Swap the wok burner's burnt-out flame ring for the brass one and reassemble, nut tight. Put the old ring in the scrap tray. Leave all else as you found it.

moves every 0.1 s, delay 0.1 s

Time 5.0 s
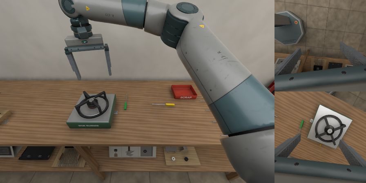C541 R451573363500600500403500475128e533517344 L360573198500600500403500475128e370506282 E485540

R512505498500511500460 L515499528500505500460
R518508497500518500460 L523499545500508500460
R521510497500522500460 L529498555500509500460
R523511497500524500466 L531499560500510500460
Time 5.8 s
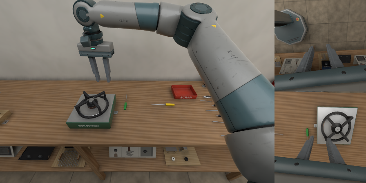C541 R462579361501600500402500520042e546517346 L376573231500600499400500494042e403516310 E485540

R524511496500525501500 L533499563501510499500e584532536
R524511496500525501500 L532499564501510500500
R524511496500525500500 L532499563501511500500
R523511496500525500500e520499500 L532499563501511500500
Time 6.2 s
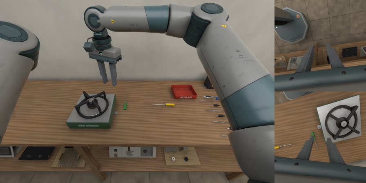C541 R469583360500600501412500547042e553517347 L386573252500600499400500506042e430527320 E485540

R522511496500525500500e520499500 L531499563501511499500
R522511495500525500500e520499500 L530499560501510499500e559551507
R522511495499524500500e519501500 L522499544501507499500e534545505
R515508496499517500500 L512500525e514531503
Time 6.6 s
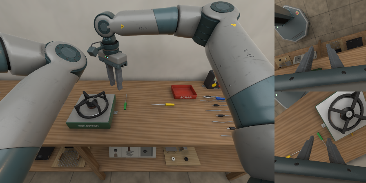C541 R476587359500600500429500570042e560516347 L395573271500600499401500517042e451541323 E485540

R508504498 L504500510e503514501
hold
hold
hold
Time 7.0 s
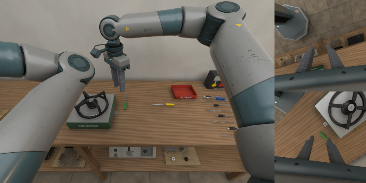C541 R478588359500600500435500576042e562516346 L396573274500600499402500518042e452544323 E485540

hold
hold
hold
R500498498 L500499498
L500499497
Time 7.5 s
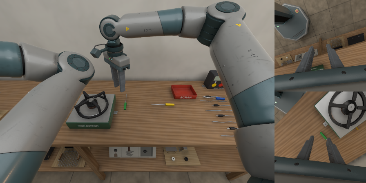C541 R478588359500600500435500576042e562516346 L396573274500600500402501518042e451544323 E485540

hold
R500499498 L500499498
hold
hold
R508502497501506500500
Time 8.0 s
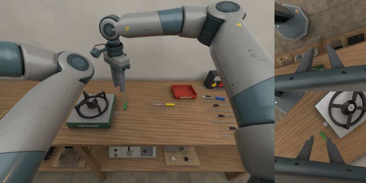C541 R478588359500600500434500576042e562516346 L396573273500600500402501518042e451544323 E485540

R515505495501511500500
R524509493500518500500
R529511492500521500500
R532512491500524500500
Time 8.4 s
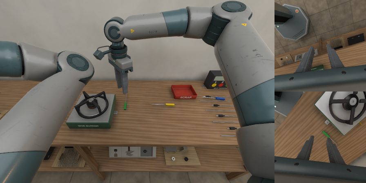C541 R485591357500600500448500585042e569516346 L396573273501600500402501518042e451544323 E485540

R533512490500524500500
R533512490500525500500
R532512491500524500500
R528511492500521500500e524501495
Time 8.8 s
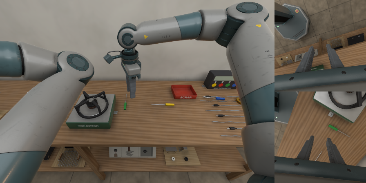C541 R495595355500600501474499596042e579517344 L396573273501600500402501518042e451544323 E485540

R522509493500517499500
R514505495
R506502497500505500500
R502500498500502500500
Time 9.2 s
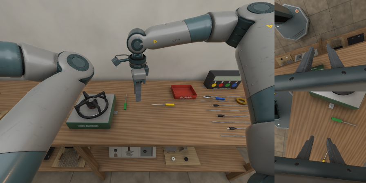C541 R501598353500600501488499599042e584517343 L396573273500600500402500518042e451544323 E485540

hold
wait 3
L500499497
L501500495499500499500
L502501492497500498500
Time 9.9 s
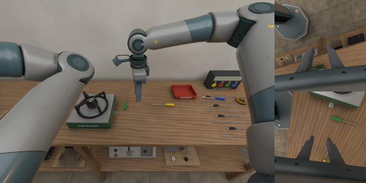C541 R501598353500600501489499599042e584517343 L396573273500600500402501518042e451544323 E485540

L502502489495500497500
L503503485493500496500
L505503481492500495500e493512502
L506503478490499494500
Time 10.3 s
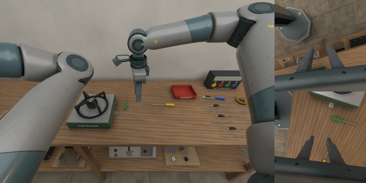C541 R501598353500600501489499599042e584517343 L397574270504600494402505518042e450545323 E485540

L508502475489499493500
L509501473487499491500
L511500470486499490500e490516502
Re499500500 L513498468484499488500e487519501
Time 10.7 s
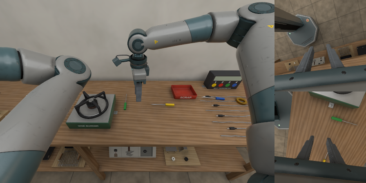C541 R501598353500600501489499599042e584517343 L400574262512597481402515516042e446548324 E485540

L515495466483499487500e486521501
L516492464482499485500e485520501
L518487463481499483500e483521500
L520483463480498481500e483523500
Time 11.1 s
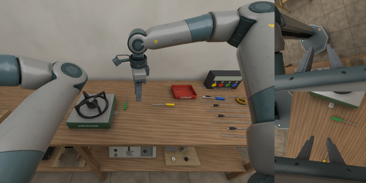C541 R501598353500600501489499599042e584516343 L405573251526589464406532510042e441554324 E485540

L521478465480498480500e481526499
L522472467480498478500e480526498
L522467470480497476500e479526497
L523462474480496473500e479528496
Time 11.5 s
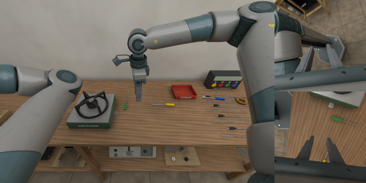C541 R501598353500600501489499599042e584516343 L412565240546571446416553499042e434561324 E485540

L523457479481495471500e479529495
L523453486483493469500e477532494
L522449494485490467500e476532493
L521447503488487465500e474534491
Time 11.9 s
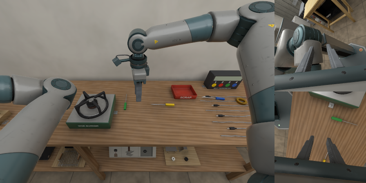C541 R501598353500600501489499599042e584516343 L419552234567540438437575481042e427570322 E485540

L519447513491483464500e473535489
L518448523494478465500e470536486
L516451534497473467500e468537483
L514456545500467472500e465538481
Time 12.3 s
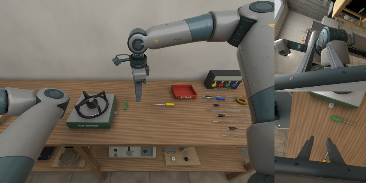C541 R501598353500600501489499599042e584516343 L426534239587503451476590464042e417580318 E485540

L514463558502462480500e461537477
L516475569500458492500e454535472
L519490572495460506500e451529471
L522506567488467517500e452521471
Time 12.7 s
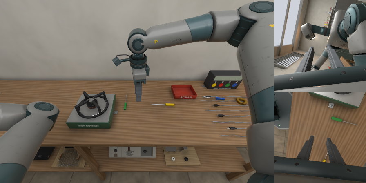C541 R501598353500600501489499599042e584516343 L431523258598485490510592462042e403591310 E485540

L523519557482476524500e455513473
L523528547478482526500e460508475
L520534540476485527500e462504477
L517538535475487525500e467502477
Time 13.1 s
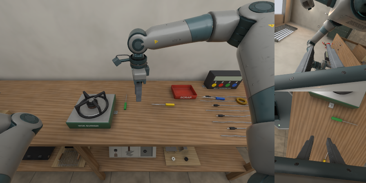C541 R501598353500600501489499599042e585516343 L438528276598511517499584446042e389593302 E485540

L515538530473490523500e470501478
L514535526471492520500e473500480
L514530522468494517500e475498482
L515524519466496513500e479497485
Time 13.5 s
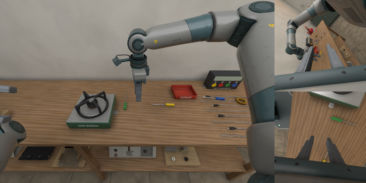C541 R501598353500600501489499599042e584516343 L443540287589541519487562423042e379593296 E485540

L518517518464498509500e482496487
L520511518463499505500e485495489
L522506520464499503500e487494492
L523504524466499501500e488492493
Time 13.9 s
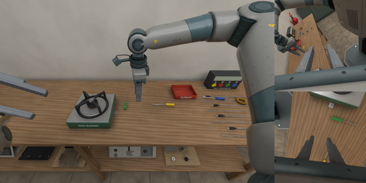C541 R501598353500600501489499599042e584516343 L449546293584554500484526405042e373590292 E485540

L524503528470500501500e490490496
L524503532474500500500e490486497
L523505535479500500500e492484499
L521507538483500499500e493483500
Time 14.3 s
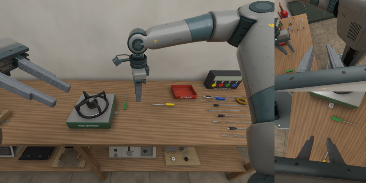C541 R501598353500600501489499599042e584516343 L456547303583553482483492402042e370586292 E485540

L520511541488500499500e494482501
L518516543493500500500e494479502
L516522545498500502500e496477504
L513527545503500505500e497474505
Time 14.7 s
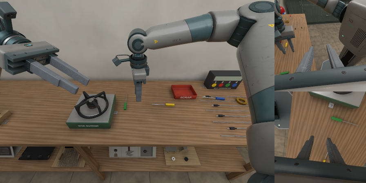C541 R501598353500600501489499599042e584516343 L463551317583549474482479404042e369579292 E485540

L510533544507501508500e499472507
L506537542512503511500e501471508
L501541539515506514500e504470510
L496542537518508516500e504466510
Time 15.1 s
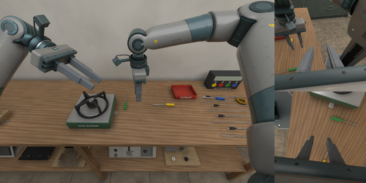C541 R501598353500600501489499599042e584516343 L466562331578558476481486403042e369570295 E485540

L491542535520510518500e506468510
L486540533520512520500e507466510
L481536531520514521500e509468510
Re499505502 L476533529518514521500e509468509
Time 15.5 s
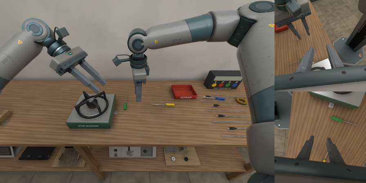C541 R501598353500600501489499599042e584516343 L463576343562577482471502404042e371560298 E485540

L472529527516514521500e508471507
Re499505501 L470525525515514520500e508472506
L468520524513514520500e508472505
L468515522511513519500e508475505
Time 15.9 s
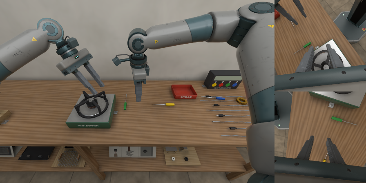C541 R501597353500600501489499599042e585516342 L454585352541591489454510412042e373550300 E485540

L468513519509512518500e508476504
L469509517508511517500e507478503
L469507515507511516500e506480502
L472504514506510514500e506483502
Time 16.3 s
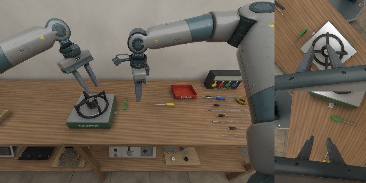C541 R501597353500600501489499599042e585516343 L443590359521598495440508420042e375542301 E485540

L474502511505508512500e506485503
L477501510504507511500
L480500508503506509500
L484499506502505508500
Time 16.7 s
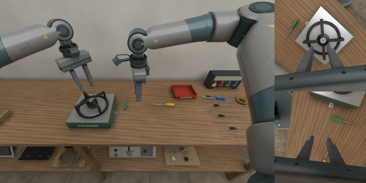C541 R501598353500600501489499599042e585517343 L435591364507600498432504427042e376538301 E485540

L488499504501503506500
L492499502501502504500
hold
hold
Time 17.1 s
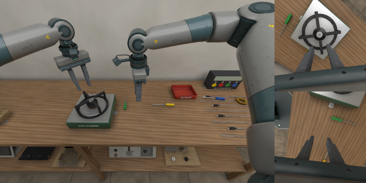C541 R501598353500600501489499599042e585517343 L431591365501600500429500430042e376537301 E485540

hold
hold
L500513499e500505501
L500526499
L500540499
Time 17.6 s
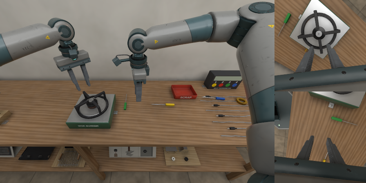C541 R501598353500600501489499599042e584517343 L431593365500600500429500430042e376538301 E485540

L500544498
L500539499
L500529498500501501500
L501516498
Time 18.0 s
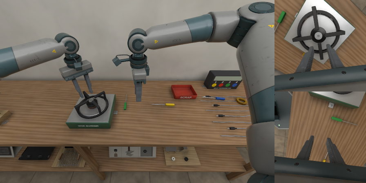C541 R501598353500600501489499599042e585517343 L431607365500600500429500430042e375545301 E485540

L501507498
hold
L500500499
L500500499500500500460
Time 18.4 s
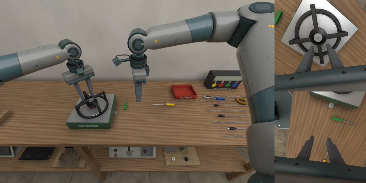C541 R501598353500600501489499599042e585517343 L431610365499600500428499430042e375546301 E485540

L500499499500500500460
L500499499500500500479
hold
L500499499500500500500
hold
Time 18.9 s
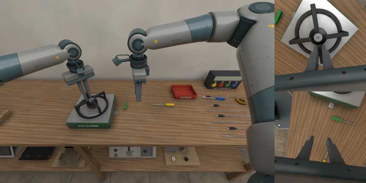C541 R501598353500600501489499599042e585517343 L431610365499600500429499430012e375546301 E485540

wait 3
L500487499
R498499499 L497474499
R486499500500501500500 L487458498
R471498500500503500500 L474450496
R454499501500504500500 L457454495
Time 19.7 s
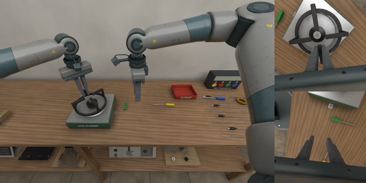C541 R497598353500600500490500599042e580516343 L427600365499600500428499430012e373541299 E485540

R442499503500505500500e441499509 L444466494
R435499504500505500500e435499507 L435479494
R433499504500505500500 L432490494
R433499503500505501500 L431497493
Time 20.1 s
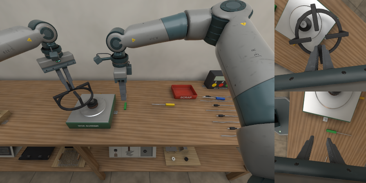C541 R478597355501600500495500600042e561516346 L408592364499600500428500430012e366538291 E485540

R434499503501506501500 L432501493
R434499504501506501500 L433507493e479506476
R434500504501506501500 L435512493
R435505504500505501500 L438521493
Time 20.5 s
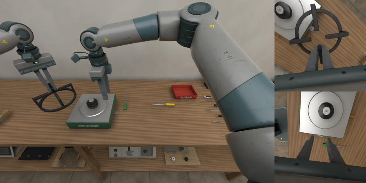C541 R456597357501600499502501600042e539518345 L385595362499600500428500430012e358540282 E485540

R440510504501505501500 L442530494
R455517503501504501500 L451541495
R471522501501504501500 L461548495
R487518501 L475549496
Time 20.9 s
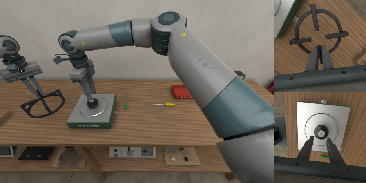C541 R440602358501600499507501600042e523524343 L368608361499600500428500430012e353547277 E485540

L487545497
L495535498
L499525498
L500514498
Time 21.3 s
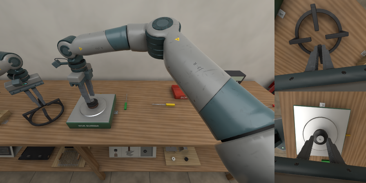C541 R438605358500600500508500600042e521525343 L364622361499600500428499430012e352554276 E485540

L501507498500500499530
hold
hold
hold
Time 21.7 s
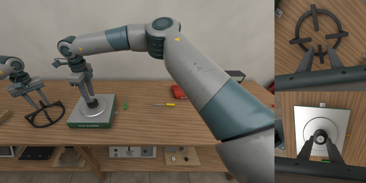C541 R438605358500600500508500600042e521525343 L364624361500600500428500430042e352555276 E485540

hold
hold
hold
hold
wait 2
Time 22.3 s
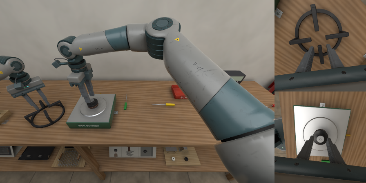C541 R438605358500600500508500600042e521525343 L364624361500600500428500430042e352555276 E485540

R502498499 L502498499
R503498499
hold
L502498500
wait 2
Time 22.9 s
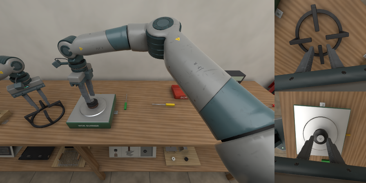C541 R438605358500600500508500600042e521525343 L364624361500600500428500430042e352555276 E485540

hold
R501506500 L501489499
R501513500 L501480499
R502517500 L501474499
R502515499 L502475498
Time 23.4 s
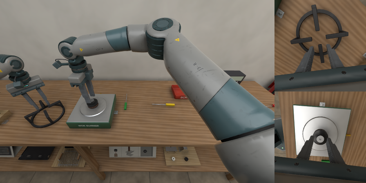C541 R438608359500600500508500600042e521527344 L364621361500600500428500430042e352553276 E485540

R502510499 L502482499
hold
hold
hold
